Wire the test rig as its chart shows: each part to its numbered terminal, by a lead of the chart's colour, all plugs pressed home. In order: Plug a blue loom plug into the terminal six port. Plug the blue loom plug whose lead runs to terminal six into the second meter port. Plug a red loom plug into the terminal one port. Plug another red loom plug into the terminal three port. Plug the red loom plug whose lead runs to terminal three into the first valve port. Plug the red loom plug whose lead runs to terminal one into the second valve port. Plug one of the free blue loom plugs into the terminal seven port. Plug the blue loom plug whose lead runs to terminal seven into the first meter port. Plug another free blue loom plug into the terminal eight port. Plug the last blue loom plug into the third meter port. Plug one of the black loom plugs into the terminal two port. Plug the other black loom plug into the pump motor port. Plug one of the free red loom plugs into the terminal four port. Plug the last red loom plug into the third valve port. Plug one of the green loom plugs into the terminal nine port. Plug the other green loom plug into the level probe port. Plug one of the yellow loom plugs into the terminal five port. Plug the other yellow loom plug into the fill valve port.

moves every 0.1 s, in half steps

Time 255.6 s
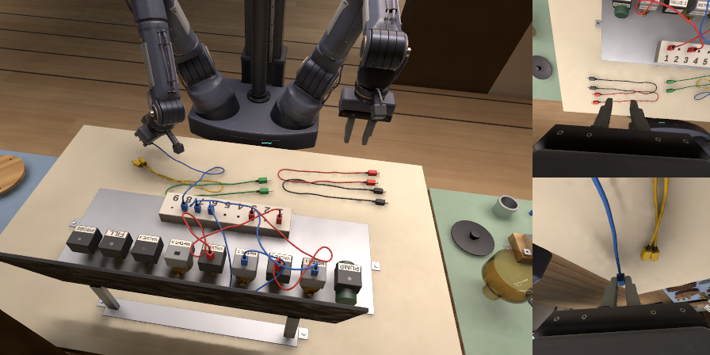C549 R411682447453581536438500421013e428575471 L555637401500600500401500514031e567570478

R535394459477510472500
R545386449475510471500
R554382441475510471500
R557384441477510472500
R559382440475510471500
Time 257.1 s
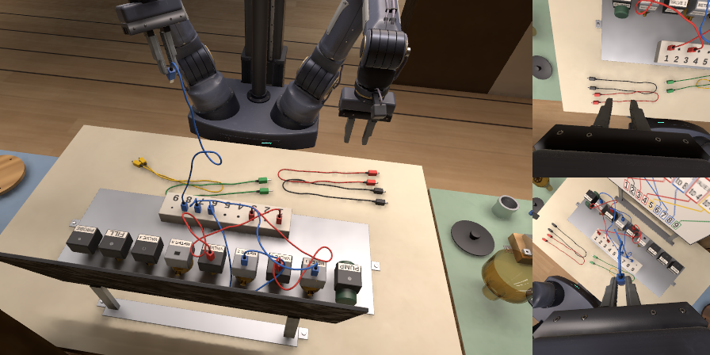C549 R452595404520594473420500440013e424569490 L555637400500600500401500514031e567570478

R556396434470512479500
R548412428470510479500
R529448417472510482500
R506490407476510487500
R484534395482508490500
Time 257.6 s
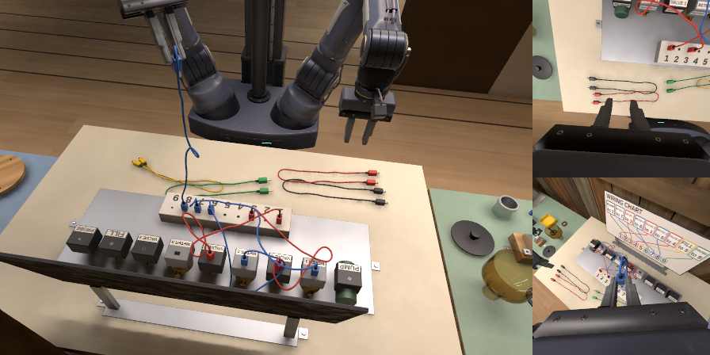C549 R461579382531580449415500448013e430571479 L556637400500600500401500514031e567570478

R469562392485508490500
R460582384486508491500
R457586384485508492500e496524449
R458590388486506494500
R461594397487502495500
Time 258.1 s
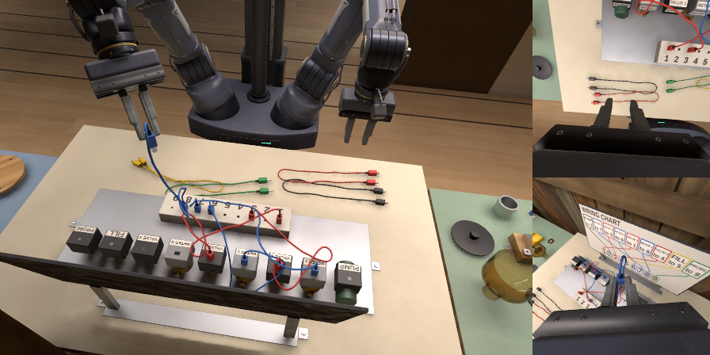C549 R452599353534571438412500452013e428577467 L556637400500600500401500514031e567570478

R469604417490488495500
R478616441493474496500
R488630473497456497500
R497638497500442500500
R502646511501434501500
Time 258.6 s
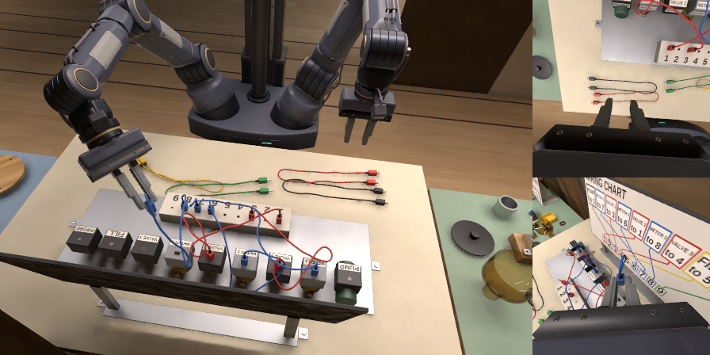C549 R448627343551569448429500429013e419590452 L555637401500600500401500514031e567570478

R505644517503432503500
R506638519503436503500
R507626516501444501500
R507612516501454501500
R507588513500466503500
